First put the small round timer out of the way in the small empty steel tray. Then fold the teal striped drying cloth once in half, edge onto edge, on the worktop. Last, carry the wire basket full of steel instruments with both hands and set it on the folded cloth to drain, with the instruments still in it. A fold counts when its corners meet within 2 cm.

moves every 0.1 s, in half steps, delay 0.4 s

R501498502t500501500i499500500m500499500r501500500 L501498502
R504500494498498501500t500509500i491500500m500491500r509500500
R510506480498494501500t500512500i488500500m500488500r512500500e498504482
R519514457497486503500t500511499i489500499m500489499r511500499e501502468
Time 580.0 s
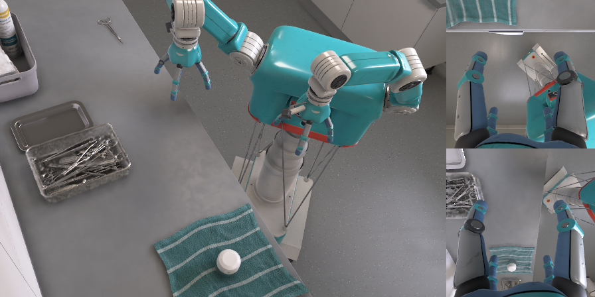C553 R504709462499600500596501472126t500427623i572500623m500572623r428500623e496685528 L583712426500600500404500529126t500573623i573500623m500427623r427500623e645679457

R526524434493480505500t500508499i490500499m500490499r510500499
R533528419489476506500t500506500i490500500m500490500r510500500
R537530413489474506500t500505500i495500500m500495500r505500500
R537532411489474506500t500505500i496500500m500496500r504500500
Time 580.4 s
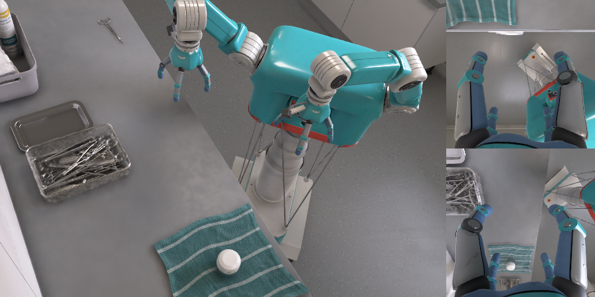C553 R506711457498600499597502477108t500439623i561500623m500561623r439500623e496686524 L583712427500600500404500529126t500573623i573500623m500427623r427500623e645679457

R537532411489474506500t500498501i494500500m500494500r506500500
R537532411489474506500t500509501i477500498m500477498r523500498
R537532411489472506500t500503500i499500500m500499500r501500500 L501496502
R537532411489472506500t500511499i491500499m500491499r509500499
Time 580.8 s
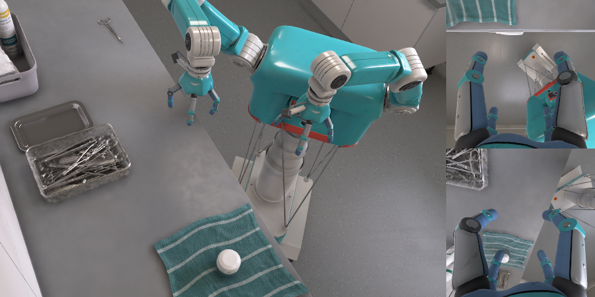C553 R514719437495599491600505496093t500446623i553500623m500553623r447500623e501684511 L583712426500600500404500529126t500573623i573500623m500427623r427500623e645679457

R535532412487474506500t500498499i511500500m500511500r489500500
R535532412487474506500i508500500m500508500r492500500e537514436
R536530414489474506500
R537530413490474508500
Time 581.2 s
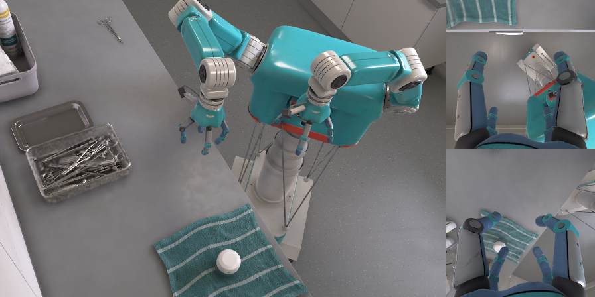C553 R522727417494598483598509517077t500452624i543500623m500543623r457500623e507686496 L583712426500600500404500529126t500573623i573500623m500427623r427500623e645679457

R535532412490474508500
R536534409489472506500
R537532411489472506500
R536532414489474506500
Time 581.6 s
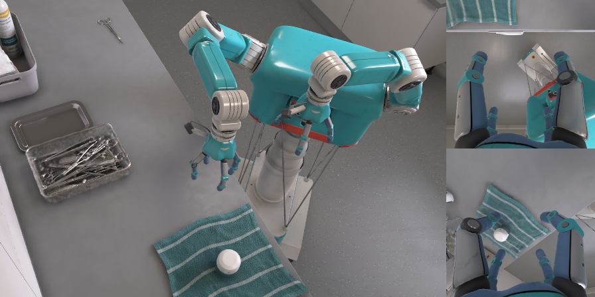C553 R530734397493596474592516535087t500449623i550500623m500550623r450500623e516690481 L583712426500600500404500529126t500573623i573500623m500427623r427500623e645679457

R533530419489476506500
R526524434491480505500
R518514455492486503500
R509504478496492501500
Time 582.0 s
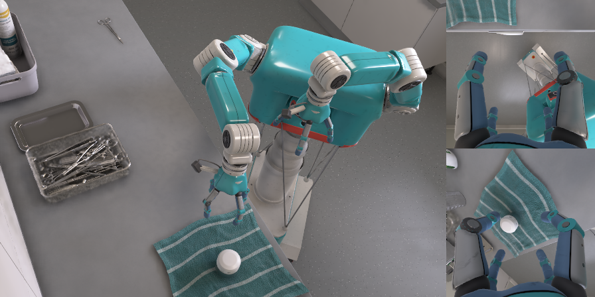C553 R539742376496594466582523553087t500449623i550500623m500550623r450500623e528702466 L583712426500600500404500529126t500573623i573500623m500427623r427500623e645679457

R504498492498498501500
hold
hold
hold
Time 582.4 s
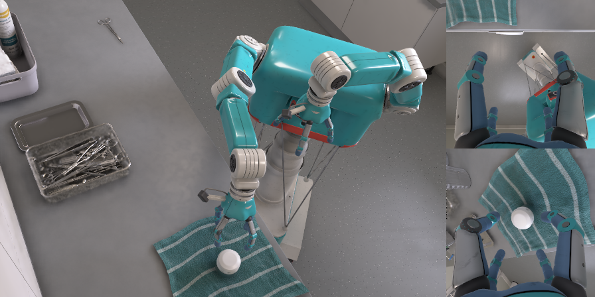C553 R543747366498592461575527561088t500449623i550500623m500550623r450500623e540712457 L583712426500600500404500529126t500573623i573500623m500427623r427500623e645679457

hold
hold
R499492504
hold
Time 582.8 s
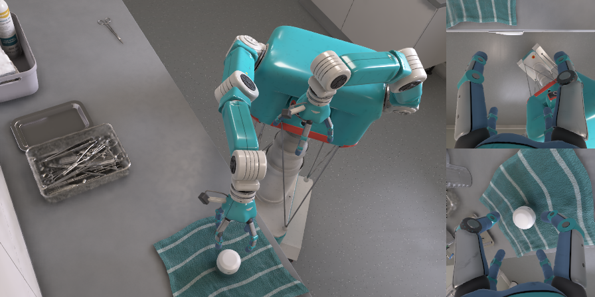C553 R543747365498592461575527560088t500449623i550500623m500550623r450500623e541713457 L583712426500600500404500529126t500573623i573500623m500427623r427500623e645679457

hold
hold
R501508496t500498500i503500500m500503500r497500500
R501522491
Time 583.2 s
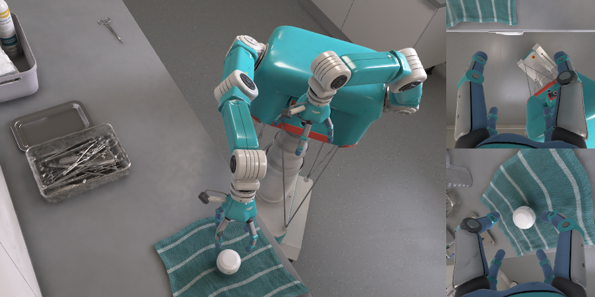C553 R543746365498592461575528560088t500449623i550500623m500550623r450500623e540712457 L583712426500600500404500529126t500573623i573500623m500427623r427500623e645679457

R501540485t500498500
R500552481
R502560482
R502558487
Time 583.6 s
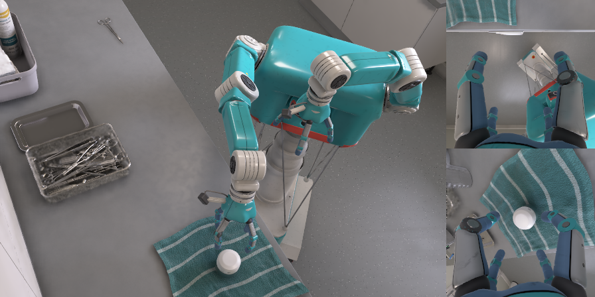C553 R543749364498592461575527560091t500448623i552500623m500552623r448500623e541715456 L583712426500600500404500529126t500573623i573500623m500427623r427500623e645679457

R499554492
R501548496
R499536498
R500522500
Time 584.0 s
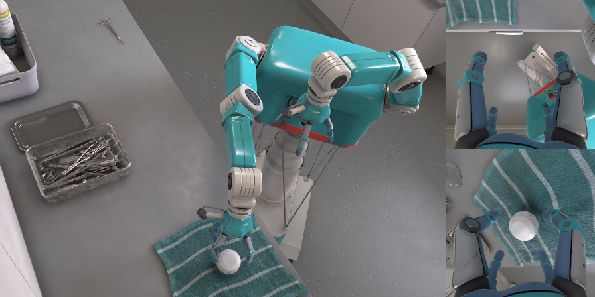C553 R543762360498592461575527560092t500447623i553500623m500553623r447500623e546724453 L583712426500600500404500529126t500573623i573500623m500427623r427500623e645679457

R500508500
R501500502
hold
hold
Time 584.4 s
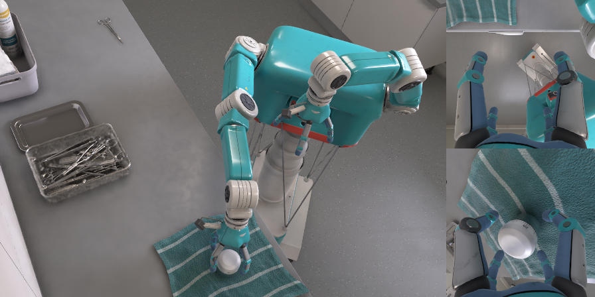C553 R543771359498592461575527560092t500447623i553500623m500553623r447500623e542727453 L583712426500600500404500529126t500573623i573500623m500427623r427500623e645679457

Rt500505500i496500500m500496500r504500500
Rt500507500i495500500m500495500r505500500
Ri495500500m500495500r505500500
Rt500502500i495500500m500495500r505500500
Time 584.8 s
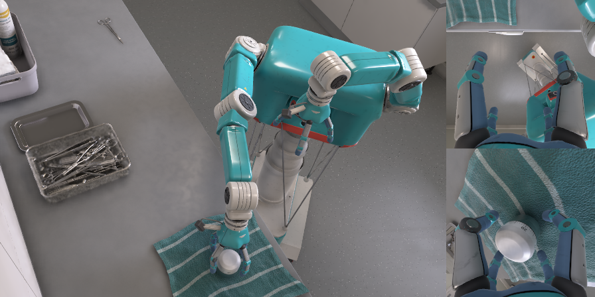C553 R543771359498592461575527560092t500447623i553500623m500553623r447500623e542727453 L583712426500600500404500529126t500573623i573500623m500427623r427500623e645679457

Ri495500500m500495500r505500500
Rt500501500i495500500m500495500r505500500
Rt500503500i495500500m500495500r505500500
Rt500505500i495500500m500495500r505500500
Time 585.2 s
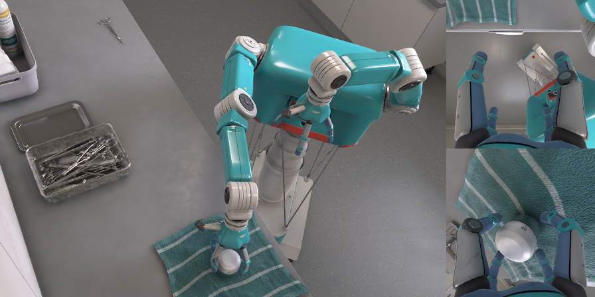C553 R543771359498592461575527560081t500453623i548500623m500548623r452500623e542727453 L583712426500600500404500529126t500573623i573500623m500427623r427500623e645679457

Rt500505500i495500500m500495500r505500500
Rt500505500i495500500m500495500r501500500
Rt500505500i495500500m500495500r499500500
Rt500505500i495500500m500495500r499500500
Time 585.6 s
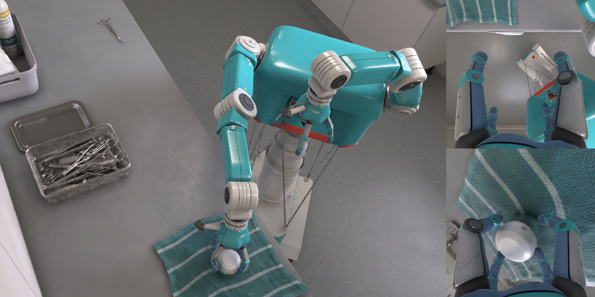C553 R543771359498592461575527560073t500456623i542500623m500542623r458500623e542727453 L583712426500600500404500529126t500573623i573500623m500427623r427500623e645679457

Rt500505500i495500500m500495500
Rt500499500i495500500m500500501
Ri495500500m500501500
Rt500501500i499500500m500498500r501500500
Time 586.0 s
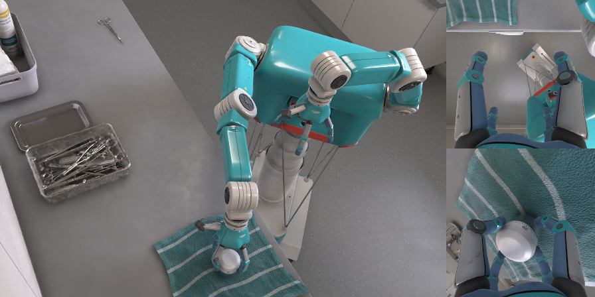C553 R543771359498592461575527560062t500461623i537500623m500537623r458500623e542727453 L583712426500600500404500529126t500573623i573500623m500427623r427500623e645679457

Rt500508499i492500498m500490498r509500499
Rt500513497i485500495m500482495r518500497
Rt500516496i479500493m500478493r522500495
hold
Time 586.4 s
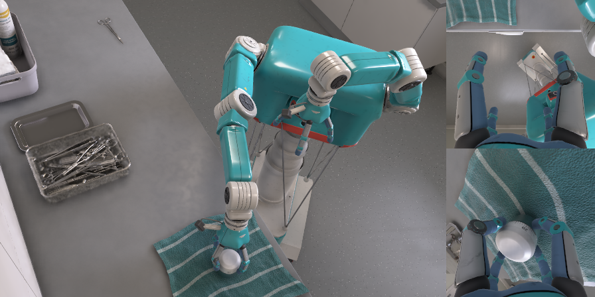C553 R543771359498592461575527560063t500461623i533500623m500537624r457500623e542727453 L583712426500600500404500529126t500573623i573500623m500427623r427500623e645679457

hold
R501486502i481500493 Lt500492500i492500500m500508500r508500500
R499474504 Lt500488500i488500500m500512500r512500500
R495454510 Lt500489500i489500500m500511500r511500500
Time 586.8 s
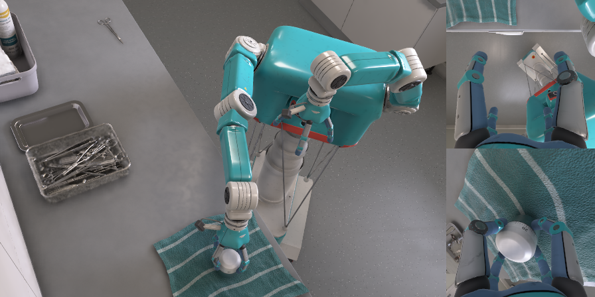C553 R543771359498592461575527560058t500463623i532500623m500535623r460500623e542727453 L583712426500600500404500529126t500573623i573500623m500427623r427500623e645679457

R487440517 Lt500491499i489500499m500511499r511500499
R468438530 Lt500494500i489500500m500511500r511500500
R449442543 Lt500495500i489500500m500511500r511500500
R433444551 Lt500495500i488500500m500512500r512500500
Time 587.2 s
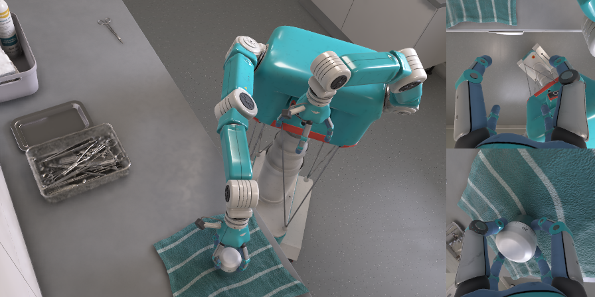C553 R543766360498592461575527560058t500464623i532500623m500535623r460500623e541724454 L583712426500600500404500529110t500562623i562500624m500438624r438500624e645679457

R428448555 Lt500494500i488500500m500512500r512500500
R427454557500502500500 Lt500492500i488500500m500512500r512500500
R424460560500504500500 Lt500491500i488500500m500512500r512500500
R420474562500510500500 Lt500491500i488500500m500512500r512500500
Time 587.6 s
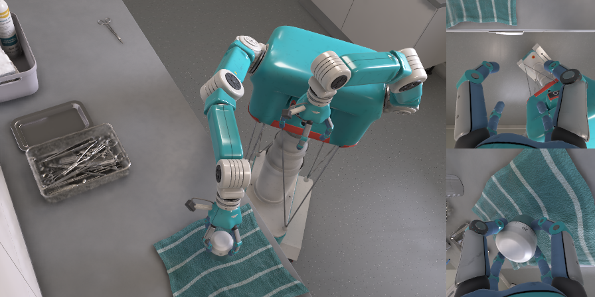C553 R532754368498592461575528560058t500464623i532500623m500535623r460500623e526711462 L583712426500600500404500529090t500554623i549500623m500451623r451500623e645679457

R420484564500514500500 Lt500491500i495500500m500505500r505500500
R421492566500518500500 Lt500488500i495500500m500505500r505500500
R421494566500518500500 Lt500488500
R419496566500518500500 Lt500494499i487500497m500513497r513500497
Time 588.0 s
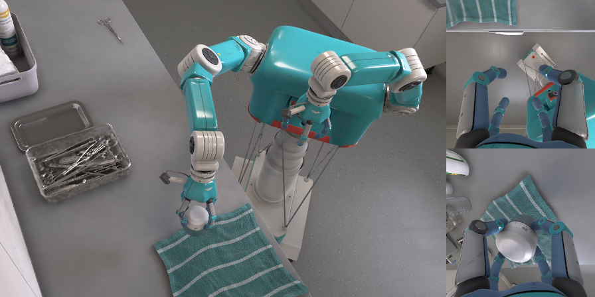C553 R515747381496592461577528557058t500464623i532500623m500535623r460500623e511704474 L583712426500600500404500529065t500544623i535500623m500465623r465500623e645679457

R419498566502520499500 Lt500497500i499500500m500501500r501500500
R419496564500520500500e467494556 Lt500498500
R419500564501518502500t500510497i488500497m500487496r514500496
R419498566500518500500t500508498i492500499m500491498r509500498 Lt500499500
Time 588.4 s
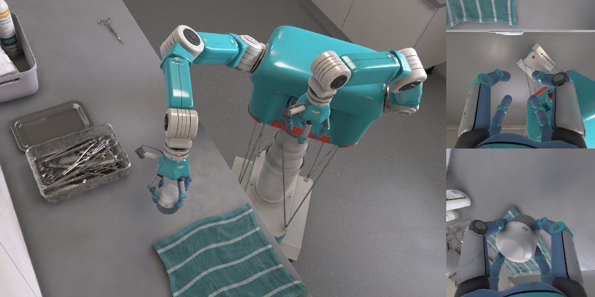C553 R497746395491592462584528546056t500465623i531500622m500534623r461500623e499701488 L583712426500600500404500529046t500531623i528500623m500472623r472500623e645679457

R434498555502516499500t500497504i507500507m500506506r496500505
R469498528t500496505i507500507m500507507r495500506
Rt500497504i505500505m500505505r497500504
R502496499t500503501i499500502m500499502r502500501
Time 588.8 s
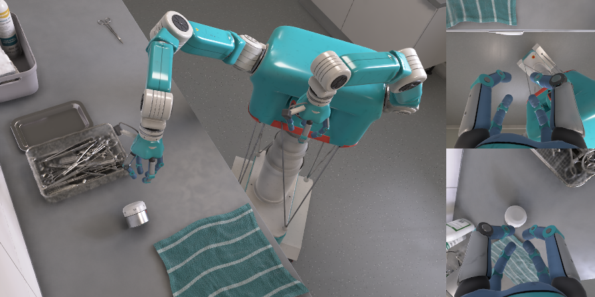C553 R478746409485592463590528533016t500482618i510500616m500512616r483500618e491701501 L583712426500600500404500529046t500530623i529500623m500471623r471500623e645680457

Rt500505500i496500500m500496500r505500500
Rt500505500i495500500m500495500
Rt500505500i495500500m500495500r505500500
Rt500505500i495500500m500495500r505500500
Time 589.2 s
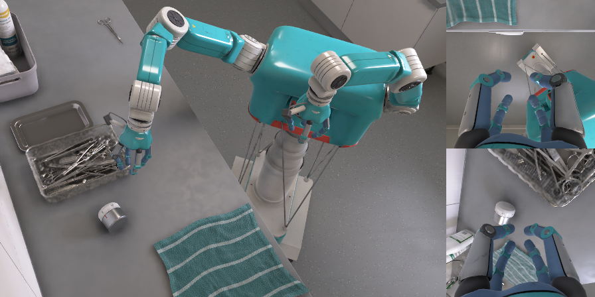C553 R474746412484592465591527530025t500479623i516500623m500517623r479500623e490702504 L583712426500600500404500529046t500530623i530500623m500470623r470500623e645680457

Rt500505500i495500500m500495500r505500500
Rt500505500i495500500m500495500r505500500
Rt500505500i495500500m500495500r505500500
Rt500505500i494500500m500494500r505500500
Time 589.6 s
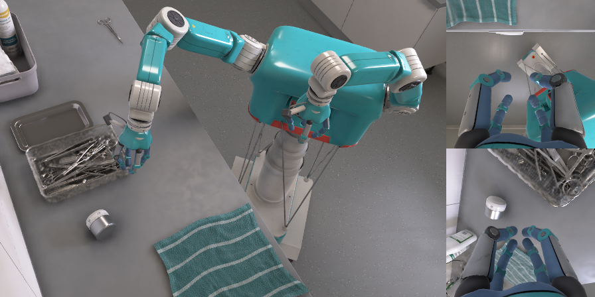C553 R474746412484592465591527530013t500485623i511500623m500512623r484500623e490702503 L583712426500600500404500529046t500530623i530500623m500470623r470500623e645680457

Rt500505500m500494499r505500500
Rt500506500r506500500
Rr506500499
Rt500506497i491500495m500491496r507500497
